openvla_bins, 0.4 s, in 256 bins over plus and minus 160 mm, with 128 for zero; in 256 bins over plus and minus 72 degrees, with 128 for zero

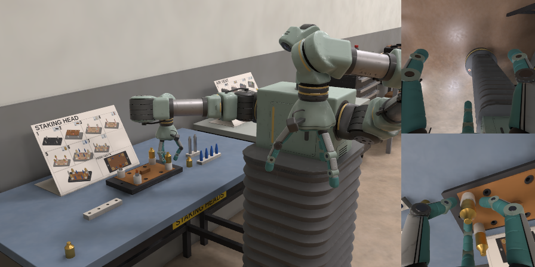R -141 105 1762, 2 95 30, -100 3 -3, 46, tips 0 -31 146, 27 16 146, -27 15 146. L 231 71 877, 2 95 30, -99 -2 14, 142, tips 0 82 147, 71 -41 147, -71 -41 147. Base. Camera 698, -2 -95 -30

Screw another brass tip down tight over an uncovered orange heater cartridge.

128 128 128 126 43 101 82 128 128 128 128 128 128 128 128 128 128 128 128 128 128 128 255 128 128 128 128 128 128 128 128 128 128 128 128
